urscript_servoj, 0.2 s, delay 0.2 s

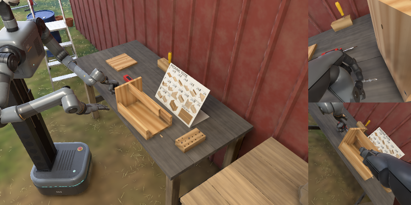R joints -3 62 4 115 86 -71 -37, 484 -349 1086, 1 0 -100, 57 82 0, 28, tips 58 103 74, 33 143 97, 6 153 102, -22 144 97. L joints 12 21 -46 88 -11 -74 106, 541 140 875, 12 -21 -97, -65 -75 8, 0, tips 17 -35 108, 24 -51 110, 6 -44 68, -13 -41 61. Torso joints 837. Base. Camera 825 -1329 2048, 0 76 -66, 100 -2 -1
servoj([-0.0567, 1.0853, 0.0669, 2.0091, 1.5005, -1.2409, -0.6428]) # right
rq_move(180) # right
set_thumb([0.058, 0.103, 0.074]) # right
set_index([0.033, 0.143, 0.097]) # right
set_middle([0.006, 0.153, 0.102]) # right
set_ring([-0.022, 0.144, 0.097]) # right
servoj([0.2045, 0.3749, -0.7975, 1.5378, -0.1943, -1.2967, 1.8584]) # left
rq_move(255) # left
set_thumb([0.017, -0.035, 0.108]) # left
set_index([0.024, -0.051, 0.110]) # left
set_middle([0.006, -0.044, 0.068]) # left
set_ring([-0.013, -0.041, 0.061]) # left
set_torso([0.837])
set_base([0.000, 0.000, 0.0000])

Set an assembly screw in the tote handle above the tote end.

servoj([-0.0561, 1.0859, 0.0672, 2.0105, 1.5002, -1.2415, -0.6408]) # right
set_thumb([0.058, 0.103, 0.073]) # right
set_index([0.033, 0.143, 0.096]) # right
servoj([0.2229, 0.4110, -0.7067, 1.7130, -0.1249, -1.4552, 1.7724]) # left
set_thumb([0.018, -0.040, 0.106]) # left
set_index([0.024, -0.047, 0.108]) # left
set_middle([0.006, -0.044, 0.067]) # left
set_ring([-0.013, -0.041, 0.060]) # left
set_base([0.000, 0.000, -0.0004])
